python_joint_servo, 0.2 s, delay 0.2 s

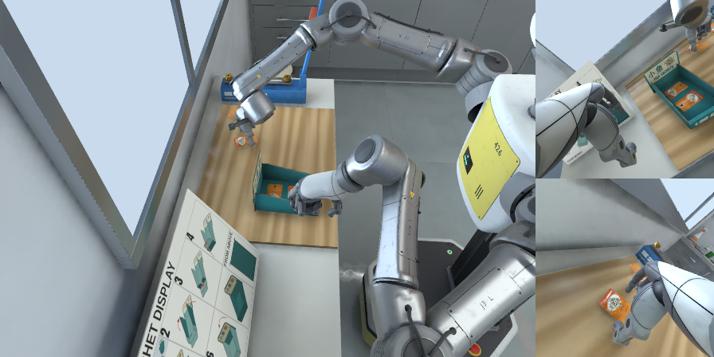R joints 100 41 -116 66 -98 73 -70, 750 -266 33, 1 -2 -100, 45 -89 2, 39, tips 13 13 128, 16 89 130, 7 47 80, -11 44 71. L joints 69 59 -48 143 61 -102 86, 529 142 195, 0 0 -100, -100 7 0, 40, tips 13 -12 129, 16 -89 130, 7 -47 80, -11 -43 72. Torso joints 584. Base. Camera 573 674 932, 7 -64 -76, -100 -8 -3
right.servo_j([1.745, 0.724, -2.023, 1.153, -1.702, 1.279, -1.221])
right.gripper.move(0.039)
right.move_thumb(0.013, 0.013, 0.128)
right.move_index(0.016, 0.089, 0.130)
right.move_middle(0.007, 0.047, 0.080)
right.move_ring(-0.011, 0.044, 0.071)
left.servo_j([1.196, 1.022, -0.841, 2.501, 1.073, -1.782, 1.502])
left.gripper.move(0.040)
left.move_thumb(0.013, -0.012, 0.129)
left.move_index(0.016, -0.089, 0.130)
left.move_middle(0.007, -0.047, 0.080)
left.move_ring(-0.011, -0.043, 0.072)
torso.move(0.584)
base.move(0.000, 0.000, 0.000)

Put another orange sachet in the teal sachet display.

right.servo_j([1.737, 0.718, -2.024, 1.148, -1.706, 1.275, -1.217])
right.gripper.move(0.036)
right.move_thumb(0.014, 0.016, 0.125)
right.move_index(0.016, 0.086, 0.127)
left.move_ring(-0.011, -0.043, 0.071)
